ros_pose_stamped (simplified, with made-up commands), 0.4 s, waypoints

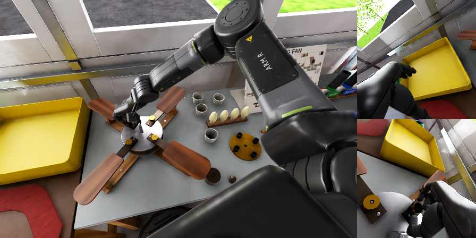R 500 -35 110, 0 -1 -100, 63 77 -1, 20, tips 17 22 107, 17 72 108, 6 43 74, -10 40 66, -22 39 60. L 447 352 324, 0 0 -100, -100 0 0, 96, tips 15 12 123, 21 -106 124, 4 -106 125, -13 -107 122, -28 -104 102. Base. Head -28 52. Camera 61 -33 646, 54 -29 -79, -47 -88 0
right_pose: {position: {x: 0.4998, y: -0.0353, z: 0.1104}, orientation: {x: 0.336, y: 0.942, z: -0.004, w: 0.002}}
right_gripper: {position: 0.0204}
right_thumb: {thumb_x: 0.0169, thumb_y: 0.0223, thumb_z: 0.1066}
right_index: {index_x: 0.0167, index_y: 0.0720, index_z: 0.1080}
right_middle: {middle_x: 0.0063, middle_y: 0.0433, middle_z: 0.0744}
right_ring: {ring_x: -0.0097, ring_y: 0.0401, ring_z: 0.0658}
right_little: {little_x: -0.0217, little_y: 0.0387, little_z: 0.0597}
left_pose: {position: {x: 0.4471, y: 0.3523, z: 0.3240}, orientation: {x: 0.707, y: -0.707, z: 0.000, w: 0.002}}
left_gripper: {position: 0.0960}
left_thumb: {thumb_x: 0.0150, thumb_y: 0.0120, thumb_z: 0.1231}
left_index: {index_x: 0.0211, index_y: -0.1057, index_z: 0.1242}
left_middle: {middle_x: 0.0040, middle_y: -0.1062, middle_z: 0.1253}
left_ring: {ring_x: -0.0125, ring_y: -0.1069, ring_z: 0.1215}
left_little: {little_x: -0.0281, little_y: -0.1044, little_z: 0.1022}
base: {forward: 0.0000, left: 0.0000, turn_left: 0.000}
head: {pan: -0.488, tilt: 0.909}

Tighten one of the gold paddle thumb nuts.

right_pose: {position: {x: 0.5018, y: -0.0358, z: 0.1105}, orientation: {x: 0.285, y: 0.959, z: -0.001, w: 0.003}}
right_gripper: {position: 0.0205}
right_thumb: {thumb_x: 0.0170, thumb_y: 0.0220, thumb_z: 0.1065}
right_middle: {middle_x: 0.0064, middle_y: 0.0434, middle_z: 0.0738}
right_ring: {ring_x: -0.0097, ring_y: 0.0400, ring_z: 0.0657}
right_little: {little_x: -0.0215, little_y: 0.0386, little_z: 0.0598}
left_pose: {position: {x: 0.4467, y: 0.3515, z: 0.3246}, orientation: {x: 0.707, y: -0.707, z: 0.000, w: 0.001}}
base: {forward: 0.0002, left: 0.0000, turn_left: 0.000}
head: {pan: -0.486, tilt: 0.907}
